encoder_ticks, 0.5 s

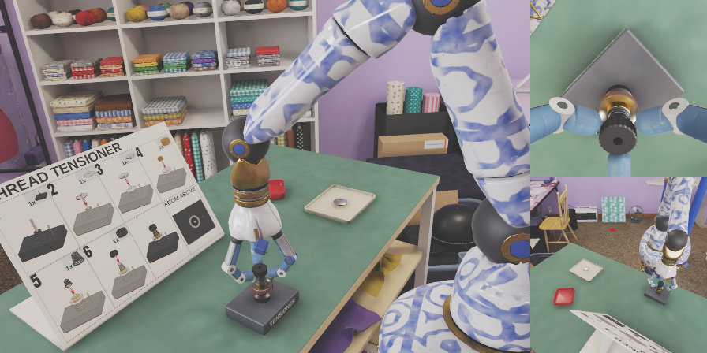R joints -7 16 3 117 -2 47 7, 441 65 80, -1 -1 -100, 100 7 -1, 30, tips 0 -23 133, 20 11 132, -20 12 133. Torso joints 504. Base. Camera 125 623 565, 42 -81 -42, -90 -43 -7
1970,2234,2087,3381,2029,2586,2131,30,0,-23,133,20,11,132,-20,12,133,504,0,0,2048

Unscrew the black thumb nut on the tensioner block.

1854,2234,1954,3382,2079,2588,2851,30,0,-23,133,20,11,133,-20,12,133,504,0,0,2048
